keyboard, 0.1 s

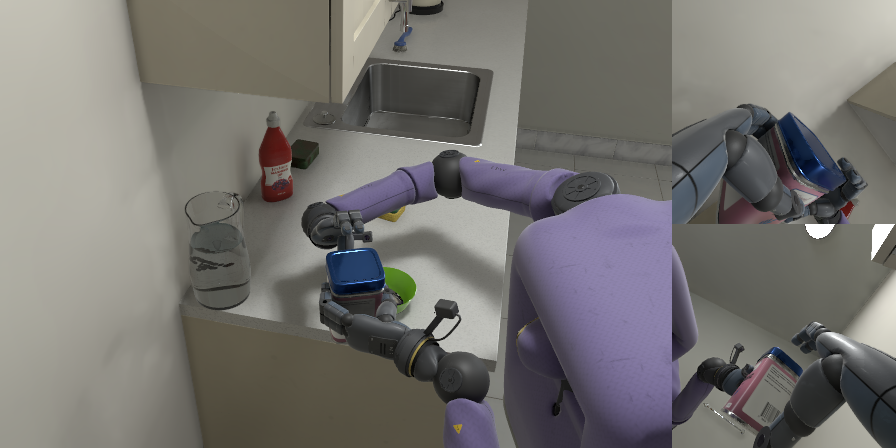R 25 687 853, 17 23 -96, 5 -97 -23, 83, tips 17 -31 90, 26 113 92, 7 113 92. L 30 660 756, -19 -1 98, 98 -4 19, 67, tips 7 0 105, 26 -82 107, 7 -83 107. Camera 929, 0 58 81, 100 0 0

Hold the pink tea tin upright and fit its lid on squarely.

R> r11 L> r10 x15
